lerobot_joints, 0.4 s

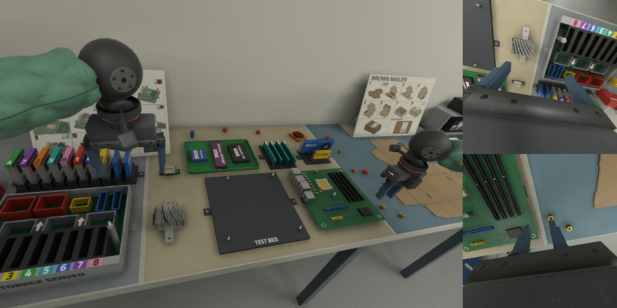R joints 73 83 -79 130 -95 87 -133, 541 -440 872, 0 0 -100, 0 -100 0, 36. L joints 96 69 -84 128 99 -97 60, 582 324 1025, 0 -1 -100, 0 100 -1, 110. Torso joints 586. Base. Camera 208 247 1380, 72 -27 -64, -23 -96 14
{"right_j1.pos": 73.2, "right_j2.pos": 83.5, "right_j3.pos": -78.9, "right_j4.pos": 130.1, "right_j5.pos": -95.2, "right_j6.pos": 86.9, "right_j7.pos": -133.4, "right_grip.pos": 33, "left_j1.pos": 95.8, "left_j2.pos": 69.1, "left_j3.pos": -83.7, "left_j4.pos": 128.2, "left_j5.pos": 99.1, "left_j6.pos": -97.5, "left_j7.pos": 60.0, "left_grip.pos": 100, "t1.pos": 585.6, "forward.pos": 0.0, "left.pos": 0.0, "turn_left.pos": 0.0}

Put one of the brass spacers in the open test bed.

{"right_j1.pos": 70.7, "right_j2.pos": 86.4, "right_j3.pos": -79.9, "right_j4.pos": 129.0, "right_j5.pos": -96.9, "right_j6.pos": 83.7, "right_j7.pos": -137.2, "right_grip.pos": 33, "left_j1.pos": 95.8, "left_j2.pos": 69.0, "left_j3.pos": -83.7, "left_j4.pos": 128.1, "left_j5.pos": 99.0, "left_j6.pos": -97.5, "left_j7.pos": 60.0, "left_grip.pos": 100, "t1.pos": 585.7, "forward.pos": 0.0, "left.pos": 0.1, "turn_left.pos": 0.0}
